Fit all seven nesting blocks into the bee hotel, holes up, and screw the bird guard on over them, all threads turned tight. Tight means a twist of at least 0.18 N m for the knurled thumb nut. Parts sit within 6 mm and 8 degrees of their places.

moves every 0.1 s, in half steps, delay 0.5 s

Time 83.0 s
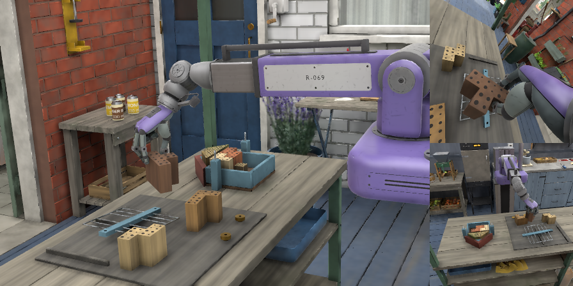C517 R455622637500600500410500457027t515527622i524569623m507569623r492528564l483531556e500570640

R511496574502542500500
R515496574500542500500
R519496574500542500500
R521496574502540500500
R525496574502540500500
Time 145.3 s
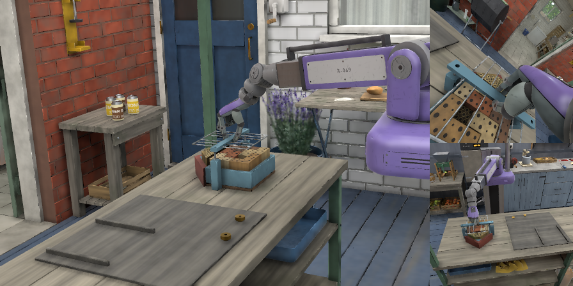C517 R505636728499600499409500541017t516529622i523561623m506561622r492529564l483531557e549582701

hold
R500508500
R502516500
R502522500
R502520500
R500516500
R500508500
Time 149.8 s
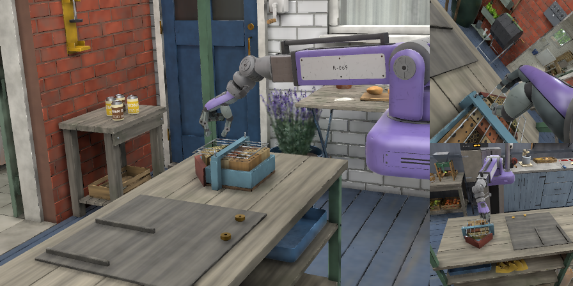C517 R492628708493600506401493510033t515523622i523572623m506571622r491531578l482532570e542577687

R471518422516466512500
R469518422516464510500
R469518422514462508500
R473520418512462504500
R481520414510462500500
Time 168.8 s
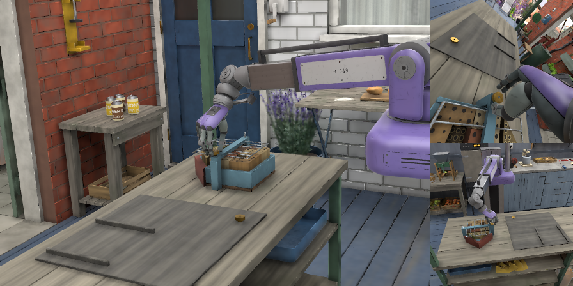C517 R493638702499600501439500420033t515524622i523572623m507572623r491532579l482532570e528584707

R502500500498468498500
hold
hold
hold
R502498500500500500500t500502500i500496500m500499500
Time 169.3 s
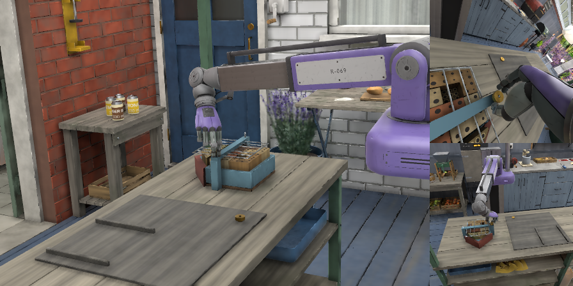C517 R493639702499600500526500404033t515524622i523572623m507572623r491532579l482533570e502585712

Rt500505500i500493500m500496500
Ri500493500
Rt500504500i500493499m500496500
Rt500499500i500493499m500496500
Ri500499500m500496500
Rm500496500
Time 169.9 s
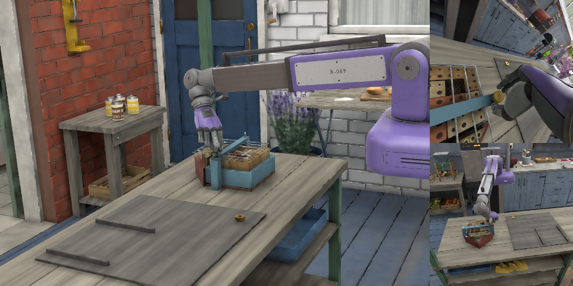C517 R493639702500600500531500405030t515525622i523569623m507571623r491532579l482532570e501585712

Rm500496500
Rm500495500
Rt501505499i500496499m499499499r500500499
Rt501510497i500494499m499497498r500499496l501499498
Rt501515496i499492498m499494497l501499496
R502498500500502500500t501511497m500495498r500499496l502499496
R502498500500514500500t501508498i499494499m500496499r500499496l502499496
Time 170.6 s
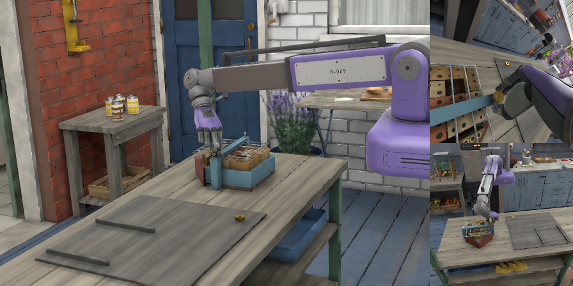C517 R494639702500600499531500405022t515526622i524563623m507563623r491532579l482532570e501585712

R502498500500532500500r500499496l501500496
R502498500500556500500r500499496l501499496
R502498498500578500500t502509498r500499496l501499496
R502500500500600502500t503510497i498494498r500499496l501500496
R502500500500616502500t503512497i498493499m500495498r500499496
R502498500500624502500t504513496r500499496
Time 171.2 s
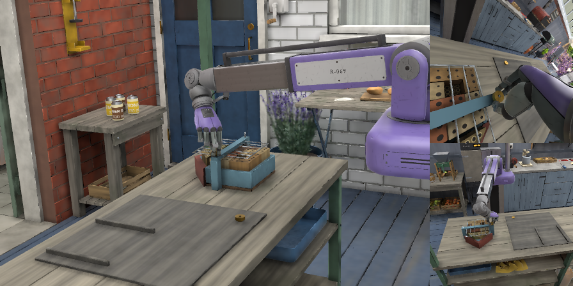C517 R493639702500600500521500402019t514528622i524563623m506562623r492530573l483531564e503585713

R502498498500624500500i499492498r500500496l500500498
R502500498502626500500r500500496
R502500500502626502500
R502498500502626502500
R502498498502624502500
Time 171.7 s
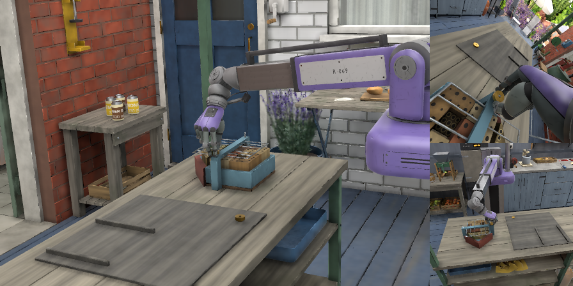C517 R493639702500600500450500414019t514528622i524563623m506562623r492529568l484531559e519585712

R502498498502614502500
R502498498504608502500
R502500498502604500500
R500498498502604500500
R500498498502606498500
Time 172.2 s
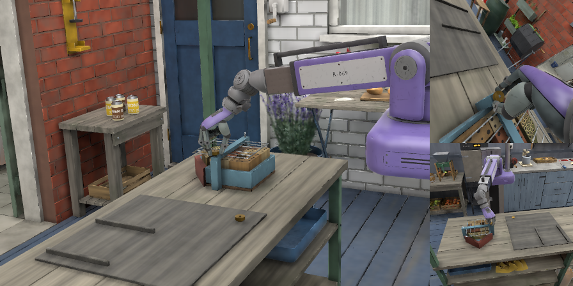C517 R493639703501600499401501514018t514529621i524562623m506562623r492528565l483531556e540584686

R502498500502614498500
R502500500502622498500
R502500500502626498500
R502498498502626496500
R500498498502626496500
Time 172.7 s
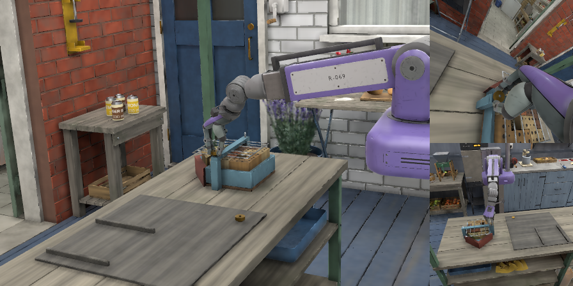C517 R493639702500600499450501587018t514530621i524562623m506563623r492528565l483531556e532584668

R500498498500628498500
R502498498500626498500
R502498500498618498500t502511497i498491498m500493497r500501498
R502498500498600496500
R500498498498574498500
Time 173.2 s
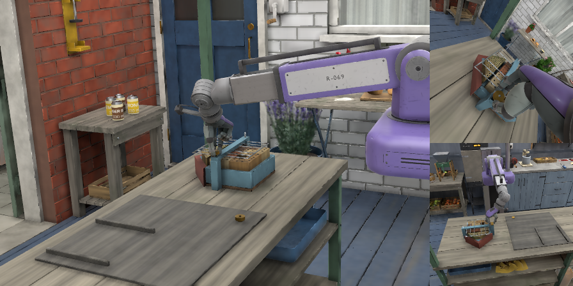C517 R494639703500600500550500586018t515529621i524563623m506563623r492528565l483531556e506585667

R500498498498540498500
Rt502510497i498492498m500495498
Rt502509497m500496498
Rt502510497m500495498
Rt501509497i499493498
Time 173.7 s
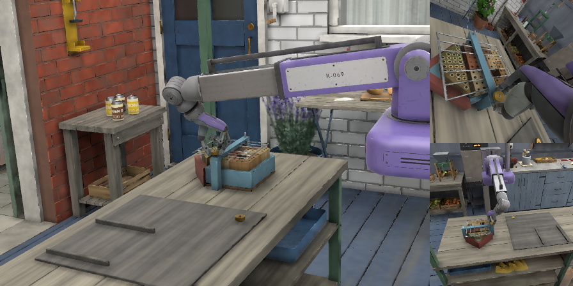C517 R494639702500600500599500514018t515529622i524562623m506562622r492529564l483531556e489585683

R502498498500498500500t500504499i500497499m500498499r500500499
Rt500499500i500501500m500501500r500499500
R502496500500494500500r499500500
R502492500500490500500t500499500m500501500r500501500
R502492500500472500500t500499500i500501500m500501500
R500494500500452500500t500498500i500502500m500502500r500500499
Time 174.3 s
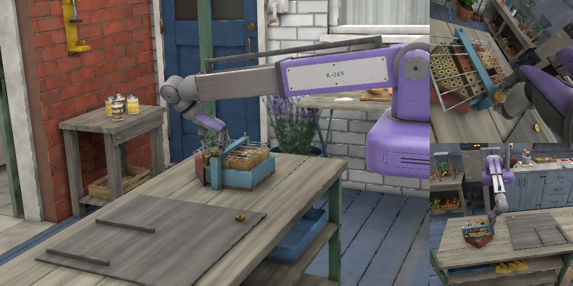C517 R494639702501600500600499508019t515529621i524563623m507563622r492529564l483531556e488585685

R500496500500424500500t500495500i500507500m500506500r500500502l500500502
R502498500500400502500t500496500r499499505l499500508
R504498500500386502500t500498500r499499506l499500507
R504498500500382500500r499502508l500500506
R502498500502382500500m500501500l500502507
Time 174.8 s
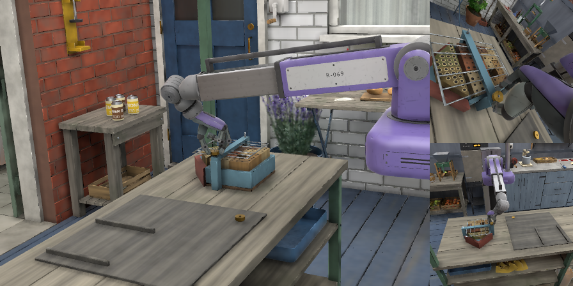C517 R494638702501600499597499526024t515527622i524566623m507566623r493529565l483531556e490585681

R502498498502384502500r500502505
R502498500500382502500r500501503
R502498500500384502500l500501502
R502498500500384504500l500501502
R502498500500386504500
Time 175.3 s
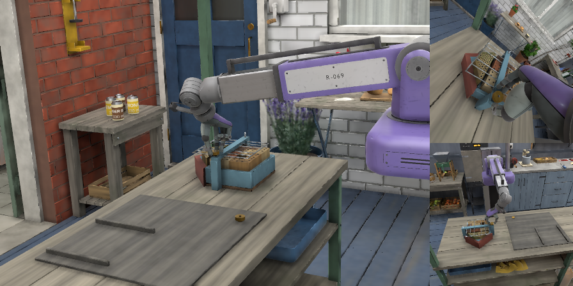C517 R493638702501600499537500593033t515523622i524572623m507571623r491530575l482531566e508584665

R504498502500390504500l500500501
R502498502500396502500
R502498502500396502500
R502498502498390502500
R502498502498384504500
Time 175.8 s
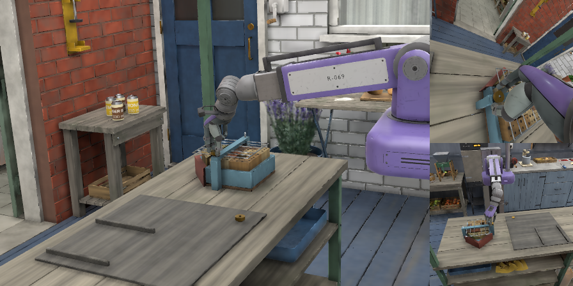C517 R493638702502600500442501582034t515523622i524572623m507572623r492531578l482533570e533583669

R500498502496382502500
R500498500496382502500
R500498500496382500500
R500498500498382500500
R502498502498384500500
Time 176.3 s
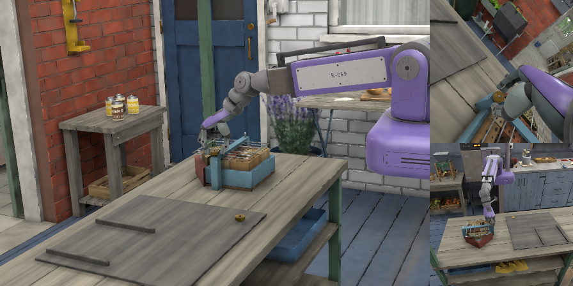C517 R494638702501600502400501503034t515523622i524572623m507572623r492531578l482532570e540583688

R502498502496382500500
R502498502496382498500
R500500500498390498500
R500502500498406498500
R502504500498432498500
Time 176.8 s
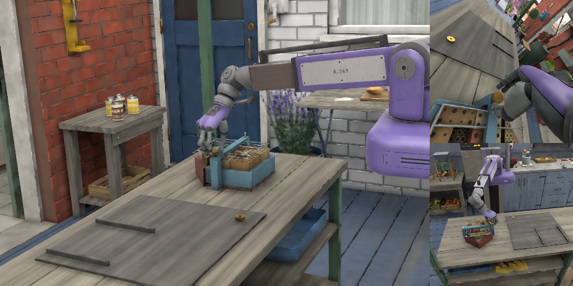C517 R493638702499600502444501417034t515523622i524572623m507572623r492531578l482532570e524584709

R502502500500462498500
R502498500500486498500
hold
R502498500
hold
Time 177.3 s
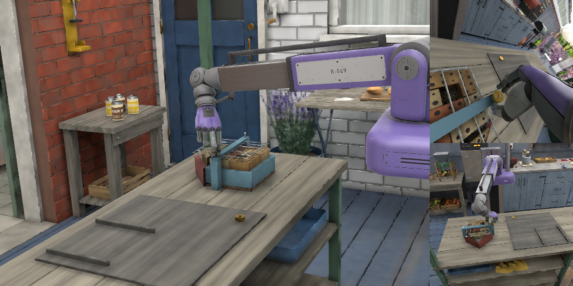C517 R493639702499600500525500403034t515523622i524572623m507572623r492531578l482532570e503585713

hold
Rt500501500i500499500m499499500
Rt500504500i500495500m499496500
Rt500504500m500495500
Rt500504500i500495500m500496500
Rt500504500i500495500m500496500
Rt500499500i500495499m500496500
Ri500494499m500496500
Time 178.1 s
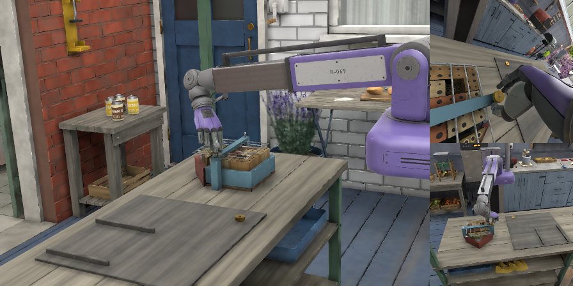C517 R493639702500600500531500405032t515524622i524571623m506571623r492531578l482532570e501585712

Ri499500500m500496500
Ri499501500m500495500
Rt500505499i499499500m500498499
Rt501510498i500496499m500497498r500499496l501499497
Rt500506498i500497499m500498498l502499496
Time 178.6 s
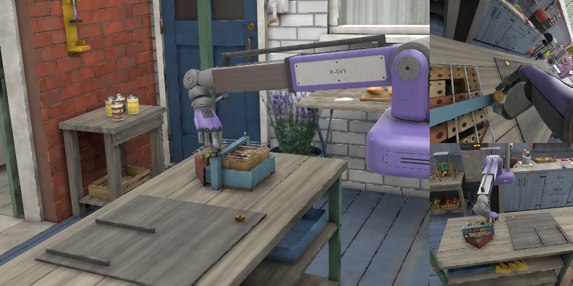C517 R493639702500600500531500405022t515527622i524564623m506564623r492531578l482532570e501585712

Rt501506498i500497499m500497498r500499496
R502498500500512500500t501507498i499496499m500496498r500499496l502500496
R502498500500526500500t501508498m500495498r500499496l501499496
R502498500500552500500r500499496l501499496
R502498500500574500500r500499496l501500496
R502498500500598502500t502509498i499495499r500499496l501500497
R502498500500612502500t502510497m499494498r500499496l501500497
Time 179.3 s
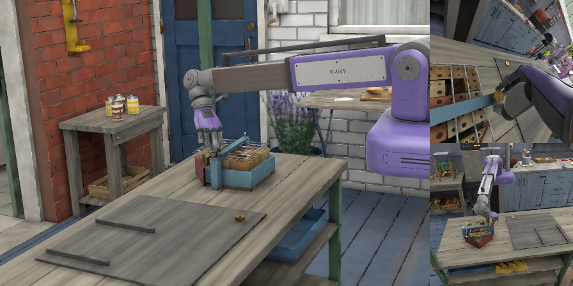C517 R493639702500600500529500404020t515528621i524564623m506563622r492530574l483531565e501586712

R504498500500622502500t502512497i499494499r500499496l500500498
R504498500500626502500r500500496
R502498498500626502500t503512497i499493499m500494498l500501499
R502498498502626500500
R502498498502626500500
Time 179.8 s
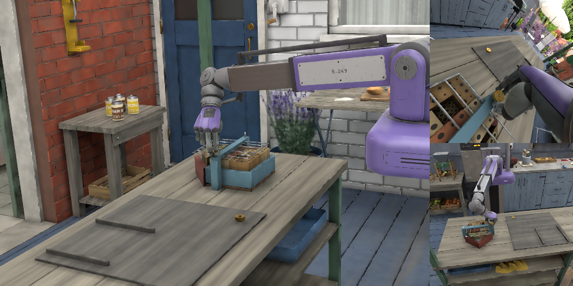C517 R493639702500600500463500407019t515528621i523563623m506562622r492528568l484530559e518585712

R504498498502624502500r500501498
R504498498502618502500
R502498498502610502500
R502498496504606500500
R502498496504604500500
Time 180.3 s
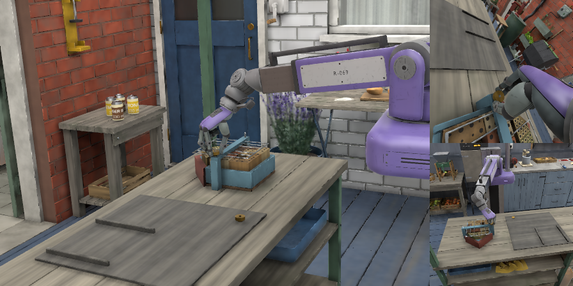C517 R493639703501600500401501488019t514529621i523563623m506562622r492528565l483531557e538584693

R500498498502606500500
R502500498502614500500
R502500498502620498500
R500498498502626498500
R500498498502628498500
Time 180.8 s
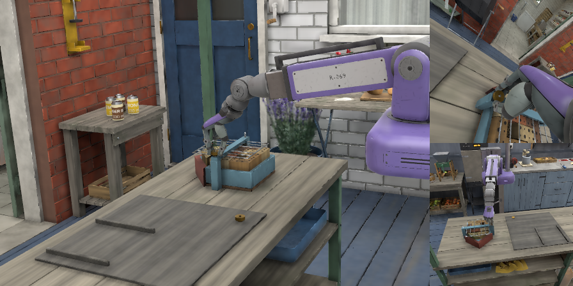C517 R494639703500600500432501573019t514529621i524563623m506563623r492529564l483531557e536584671

R500498498500626498500
R500498500500626498500
R500498500500626498500
R500498500498622496500t504512496i499492498
R500498500498604498500
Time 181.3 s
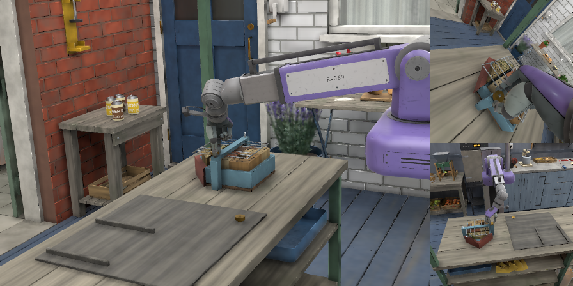C517 R494639703499600500527500596019t514529622i524563623m506562623r492529564l483531557e513585665

R500498500498580498500
R500498500498544498500
R500498500498518498500
hold
hold
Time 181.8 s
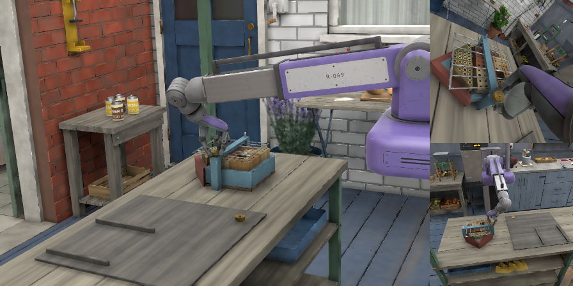C517 R494639702500600500596500527019t515529621i524563623m506562623r492529564l483531557e491585680

R502498500500498500500t502508498i499494499m500496499
R502498500500496500500t501502500i500498500m500499500r500500499
R502494500500494500500t500499500i500501500m500501500r500501500
R502492502500488500500r499500500
R502492500500468500500i500501500r500500499
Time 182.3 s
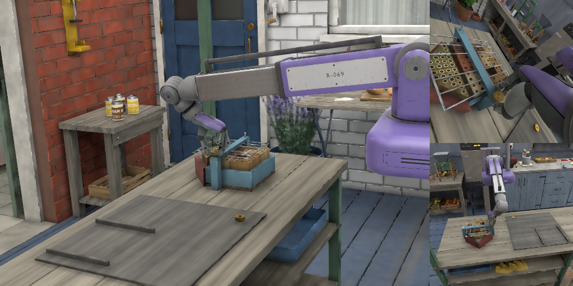C517 R494639702501600500600499508019t515529621i524563623m506562623r492529564l483531557e488586685

R502494500500446500500t500499500i500501500m500501500r500500499
R502496500500420502500t500497500i500505500m500503500
R502498500500398502500t500495500i500506499m500508499r500500503l500500502
R502498500500386500500t500497500m500506499r499501506l500500508
R502498500502382500500i500502500m500504500l500499508
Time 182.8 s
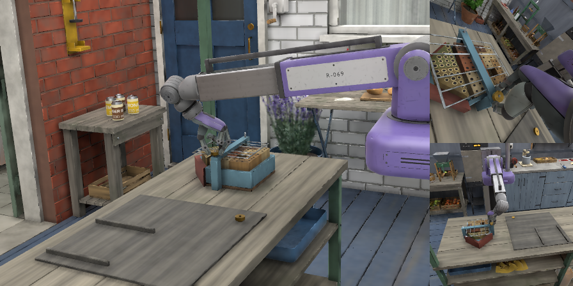C517 R494639702501600500598499519022t515527622i524565623m506564623r492529565l483531557e489585682

R502498500502384502500l500500505
R502498498500384502500i499500500r500501503
R502498500500384502500r500501503l500501502
R502498500500384502500r500501503l500501502
R504498500500386502500r499501503l500501502
